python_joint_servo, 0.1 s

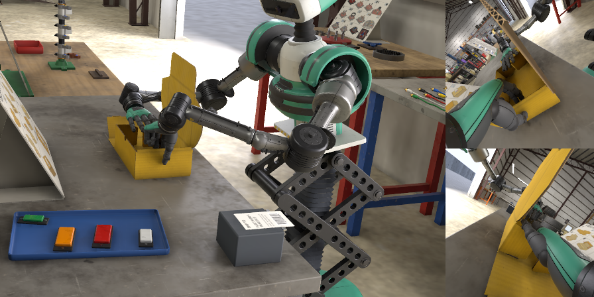R joints 41 33 -25 83 109 -79 -69, 509 -100 13, -10 56 -82, 8 83 55, 28, tips 51 105 75, 27 143 97, 4 153 102, -17 145 97, -40 121 88. L joints 65 45 -47 89 101 -78 -57, 537 136 59, 1 -14 -99, -3 99 -14, 24, tips 15 -30 123, 23 -69 125, 6 -69 125, -10 -41 63, -21 -39 57. Torso joints 180. Base. Camera 1019 1712 688, -36 -87 -34, -93 35 9
right.servo_j([0.722, 0.574, -0.433, 1.441, 1.895, -1.383, -1.201])
right.gripper.move(0.028)
right.move_thumb(0.051, 0.105, 0.075)
right.move_index(0.027, 0.143, 0.097)
right.move_middle(0.004, 0.153, 0.102)
right.move_ring(-0.017, 0.145, 0.097)
right.move_little(-0.040, 0.121, 0.088)
left.servo_j([1.134, 0.779, -0.817, 1.550, 1.759, -1.357, -0.993])
left.gripper.move(0.024)
left.move_thumb(0.015, -0.030, 0.123)
left.move_index(0.023, -0.069, 0.125)
left.move_middle(0.006, -0.069, 0.125)
left.move_ring(-0.010, -0.041, 0.063)
left.move_little(-0.021, -0.039, 0.057)
torso.move(0.180)
base.move(0.000, 0.000, 0.000)

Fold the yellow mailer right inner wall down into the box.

right.servo_j([0.725, 0.568, -0.435, 1.431, 1.897, -1.387, -1.196])
right.gripper.move(0.029)
right.move_thumb(0.051, 0.104, 0.076)
right.move_ring(-0.017, 0.144, 0.098)
right.move_little(-0.041, 0.122, 0.085)
left.servo_j([1.133, 0.780, -0.816, 1.551, 1.760, -1.357, -0.994])
left.gripper.move(0.009)
left.move_thumb(0.015, -0.033, 0.122)
left.move_index(0.023, -0.066, 0.124)
left.move_middle(0.006, -0.065, 0.124)
left.move_ring(-0.010, -0.041, 0.062)
